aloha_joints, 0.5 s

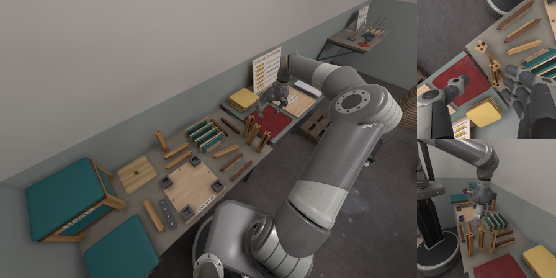R joints 21 50 44 70 -59 87 -115, 723 43 356, -1 0 -100, -37 93 0, 74, tips 0 -50 176, 30 48 178, 0 48 178, -30 48 178. Torso joints 863. Base. Head 19 55. Camera 9 180 962, 55 18 -81, 32 -95 0
[0.359, 0.865, 0.766, 1.227, -1.028, 1.524, -2.004, 0.49, 0.000, -0.050, 0.176, 0.030, 0.048, 0.178, 0.000, 0.048, 0.178, -0.030, 0.048, 0.178, 0.863, 0.000, 0.000, 0.000, 0.324, 0.953]

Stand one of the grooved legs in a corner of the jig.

[0.136, 1.114, 0.709, 0.914, -1.108, 1.542, -2.032, 0.49, 0.000, -0.050, 0.175, 0.030, 0.047, 0.178, 0.000, 0.047, 0.178, -0.030, 0.047, 0.178, 0.863, 0.000, 0.000, 0.000, 0.324, 0.953]
